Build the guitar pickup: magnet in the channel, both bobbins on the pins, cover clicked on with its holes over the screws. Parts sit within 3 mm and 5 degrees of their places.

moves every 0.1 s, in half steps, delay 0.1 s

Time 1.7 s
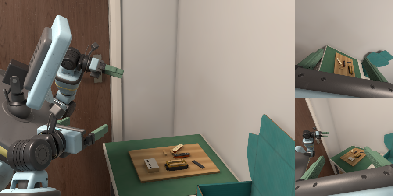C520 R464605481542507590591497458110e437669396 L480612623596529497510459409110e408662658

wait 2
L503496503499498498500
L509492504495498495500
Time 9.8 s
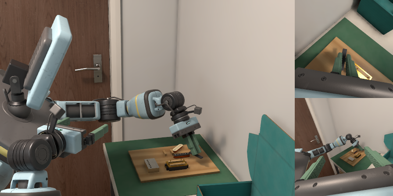C520 R464605481542507590591497458110e437669396 L552671563543579456428501431011e465653622

L478500497500464500500
L478500497500464500500
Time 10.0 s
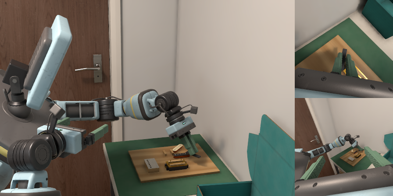C520 R464605481542507590591497458110e437669396 L549670562549579462438501422011e463653625

L480500497500462500500
L480500497500462500500
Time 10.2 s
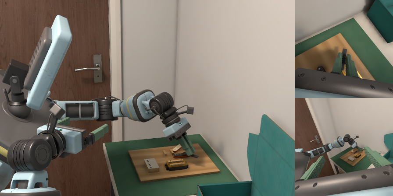C520 R464605481542507590591497458110e437669396 L547670562554579470449501414011e462653626

L479502495500462500500
L478502497500464500500
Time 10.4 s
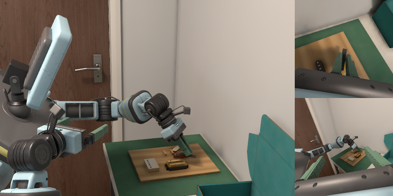C520 R464605481542507590591497458110e437669396 L545670562558579478463501407011e462654626

L480500497500464502500
L480500497500464502500
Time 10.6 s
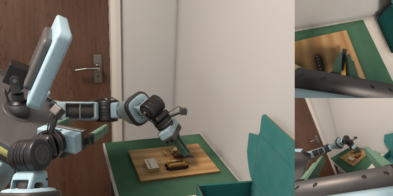C520 R464605481542507590591497458110e437669396 L542671562560578486475501403011e462654626

L479500495500462500500
L479500495500462500500
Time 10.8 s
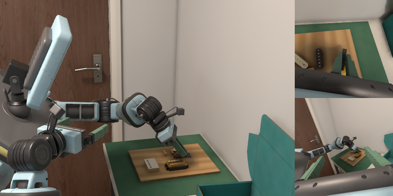C520 R464605481542507590591497458110e437669396 L540671561561579494489501401011e463654624

L480500497500464500500
L482502498500466500500
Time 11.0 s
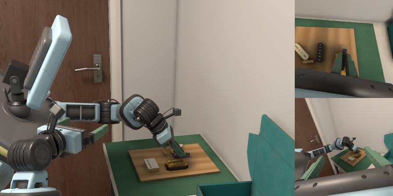C520 R464605481542507590591497458110e437669396 L538670561562579503503501400011e465655622

L484504498500470500500e513494478
L488506497500480500500e509488490
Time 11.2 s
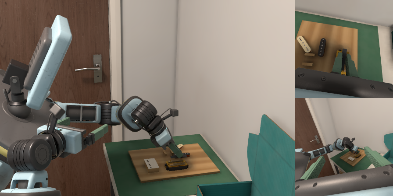C520 R464605481542507590591497458110e437669396 L536671560561579510516501401011e466655619

L492506500500488500500e505488495
hold
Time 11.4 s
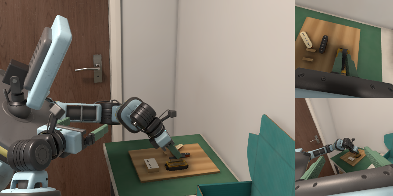C520 R464605481542507590591497458110e437669396 L535671560560578514522501402011e467654618

L500502500
hold
hold
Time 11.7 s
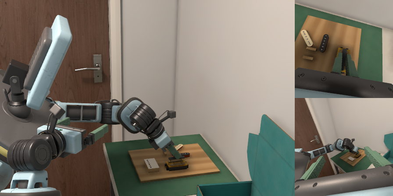C520 R464605481542507590591497458110e437669396 L534672560560578515523501403011e467653618

L500504500
L500508500
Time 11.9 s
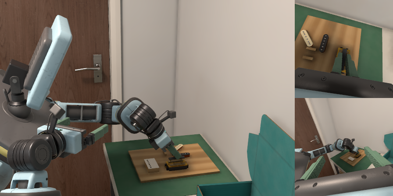C520 R464605481542507590591497458110e437669396 L534672560560578515523501403011e467653618

L502510500
L500510500
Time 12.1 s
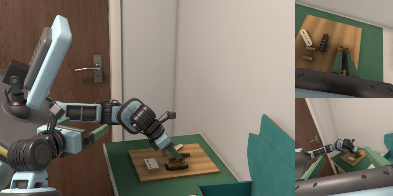C520 R464605481542507590591497458110e437669396 L535673560560578515523501403011e467654618

L500510500
L500510500
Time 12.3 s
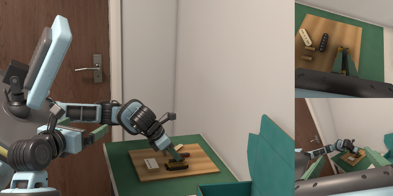C520 R465605481542507590591497458110e437669396 L535674560560578515523501403011e467654618

L500510500
L500510500
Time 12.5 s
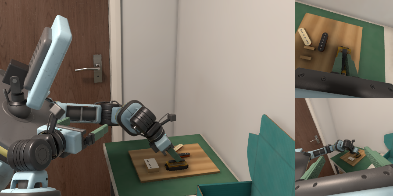C520 R464605481542507590591497458110e437669396 L535675560560578515523501403011e467655618

L500506500
hold
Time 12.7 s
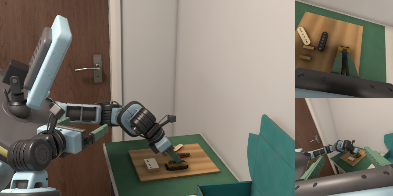C520 R464605481542507590591497458110e437669396 L535676560560578515523500403011e466655618

hold
L500502500501500502510
L500502500501500502509
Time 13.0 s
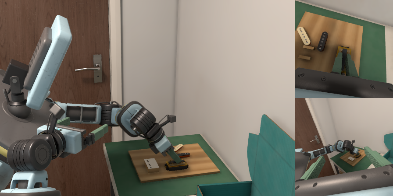C520 R464605481542507590591497458110e437669396 L535676560560578515523501403011e466655618

L500502500500500500500
hold
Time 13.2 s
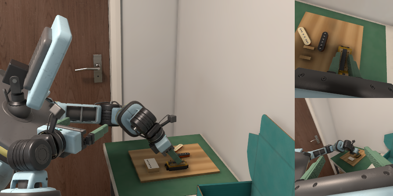C520 R464605481542507590591497458110e437669396 L535676560560579515523501403020e467655618

hold
hold
L500482502
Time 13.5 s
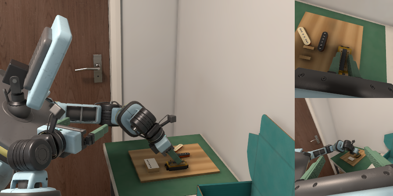C520 R464605481542507590591497458110e437669396 L535676560560579515523501403020e467655618

L500464508500496500503
L502460525500484500500e505466503
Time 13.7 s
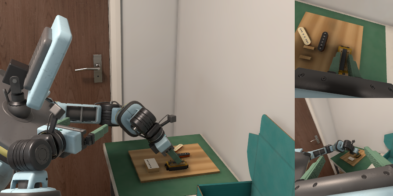C520 R465605481542507590591497458110e437669396 L535675561560579515523501403020e467655618

L504474544500472502503e501462513
L506486555500466500500e499462514
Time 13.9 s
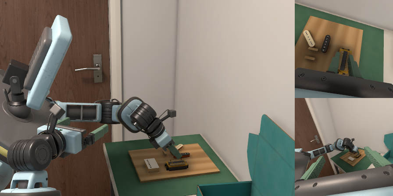C520 R464605481542507590591497458110e437669396 L535671563559579518528501404023e467651618

L505496559500466500500e496468516
L505498559500466500500e497470514
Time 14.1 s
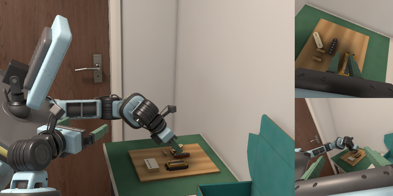C520 R464605481542507590591497458110e437669396 L535669569556579525540501408024e467647619

L507500559500464502504e497470512
L507498557500464502500e498470508
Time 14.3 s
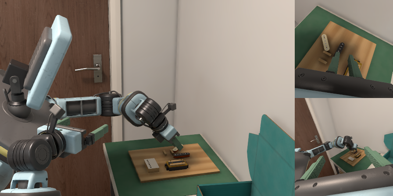C520 R464605481542507590591497458110e437669396 L536669575552579532551501414024e467644621

L505498557500464500500e496470509
L505500559500466500500e496474507
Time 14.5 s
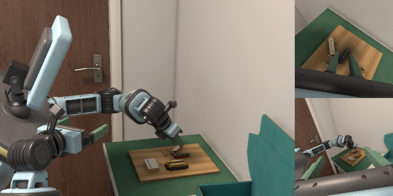C520 R464605481542507590591497458110e437669396 L537669581547579539563501422028e467641622

L505504557500466500503e497480505
L505518548500470500500e500494502
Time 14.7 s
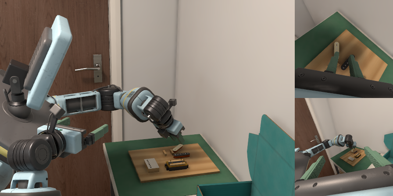C520 R464605481542507590591497458110e437669396 L537668588542579545572501431028e466638623

L504530536500478500500
L502532519500488500500
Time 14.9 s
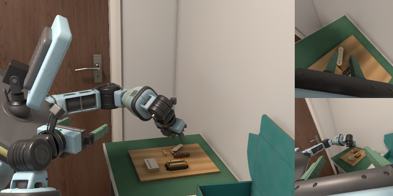C520 R464605481542507590591497458110e437669396 L538670593536579549580501440031e466637623

L501526506
L498516500
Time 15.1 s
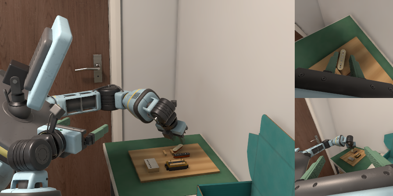C520 R465605481542507590591497458110e437669396 L538674596534579551583501444031e466638623

hold
hold
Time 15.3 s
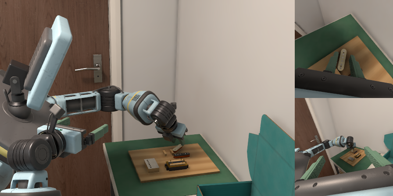C520 R464605481542507590591497458110e437669396 L538676596534579551583501444031e466639624

hold
L500514500500502502500
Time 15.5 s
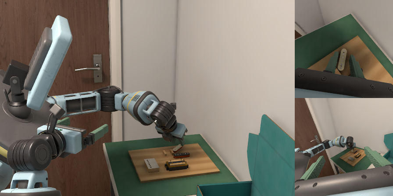C520 R464605481542507590591497458110e437669396 L538676596534579551583501444031e466639624

L502526500
L501528502498500501500
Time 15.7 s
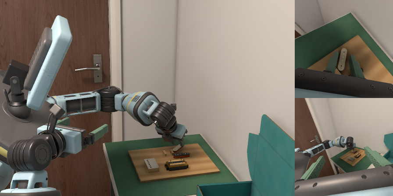C520 R464605481542507590591497458110e437669396 L538678596533579551583501444031e466640624

L500520500
L498512500
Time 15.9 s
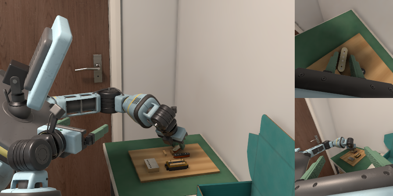C520 R465605481542507590591497458110e437669396 L538680596533580550583501444031e465641624

hold
hold
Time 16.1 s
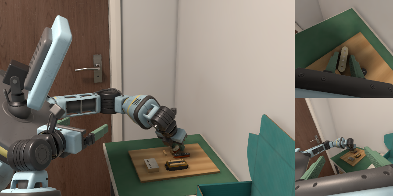C520 R464605481542507590591497458110e437669396 L538681596533580550583501444031e465642624

hold
L500500500500500500481
hold
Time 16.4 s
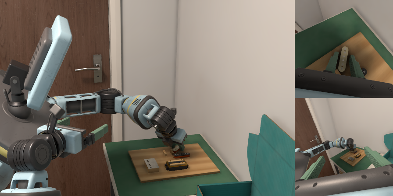C520 R464605481542507590591497458110e437669396 L538681596533580550583501444031e465642624

hold
hold
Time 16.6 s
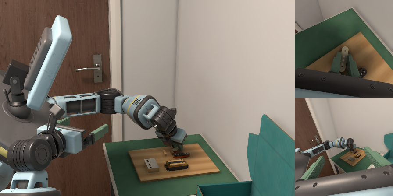C520 R464605481542507590591497458110e437669396 L538681596533580550583501444017e465642624

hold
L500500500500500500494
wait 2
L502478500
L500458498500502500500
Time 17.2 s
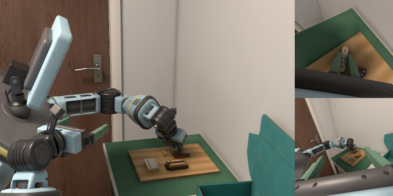C520 R464605481542507590591497458110e437669396 L538681596533580550583501444017e465642624

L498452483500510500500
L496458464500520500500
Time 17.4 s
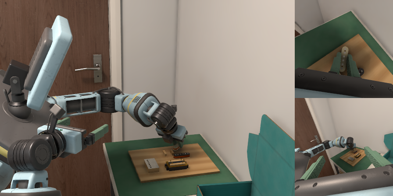C520 R465605481542507590591497458110e437669396 L538677596533580550582501443017e465640624

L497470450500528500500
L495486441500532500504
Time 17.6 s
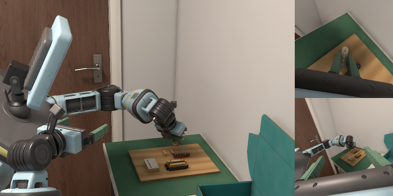C520 R464605481542507590591497458110e437669396 L537672592537580547578501438018e466638624

L496496437500534500500
L496498437500534500504
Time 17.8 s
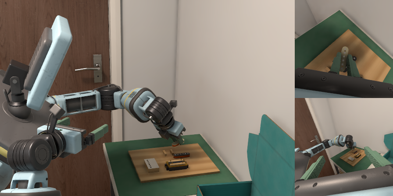C520 R464605481542507590591497458110e437669396 L537670586542580543570501429017e466638623

L496500439500534500500e504494493
L494500439498536500500
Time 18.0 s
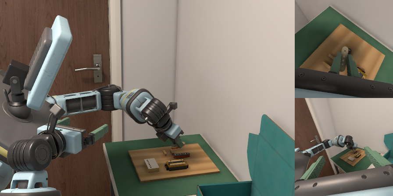C520 R464605481542507590591497458110e437669396 L537670579547580537560501420017e467638622

L494500439498536500500
L494502439500534502500
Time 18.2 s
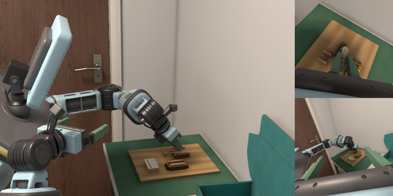C520 R465605481542507590591497458110e437669396 L536670572552580530549501413017e467637621

L497500444500530500500
L497502452498526500500
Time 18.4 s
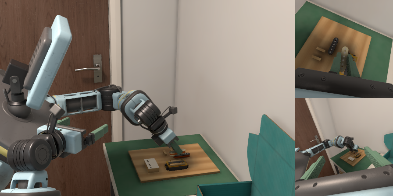C520 R464605481542507590591497458110e437669396 L535670566555580523537501407017e468637620

L497506469500518500500
L498508483500510500500
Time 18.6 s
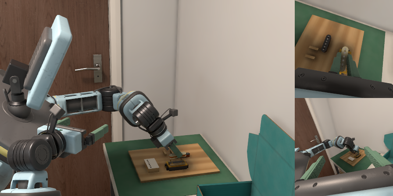C520 R465605481542507590591497458110e437669396 L535671560557580517528501404017e468638619

L500506492500506500500
hold
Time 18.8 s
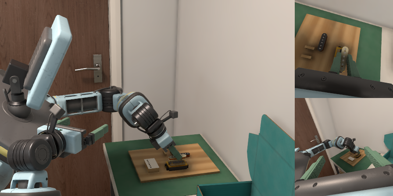C520 R464605481542507590591497458110e437669396 L535671558558580515524501403017e468638619

hold
hold
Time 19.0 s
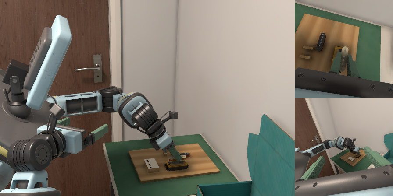C520 R464605481542507590591497458110e437669396 L535672558558580514522501403017e468638619

L501506502497498495500
L501512502496498491500
